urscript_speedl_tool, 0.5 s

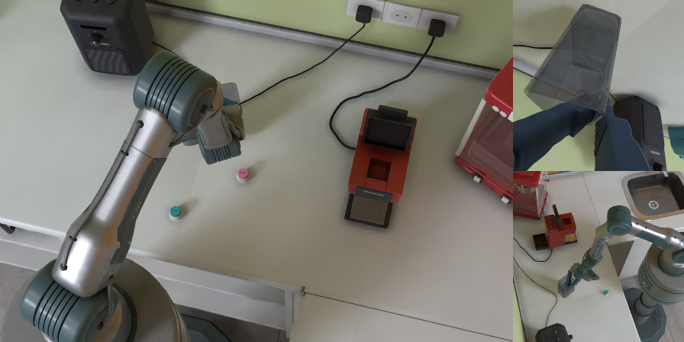R -174 1779 827, -15 70 69, -98 -1 -20, 2. Camera 1931, -4 94 35, 100 4 0

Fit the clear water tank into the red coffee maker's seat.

speedl(in_tool([-0.041, 0.002, -0.041, 0.00, 0.00, 0.00]), a=5)
rq_move(255)
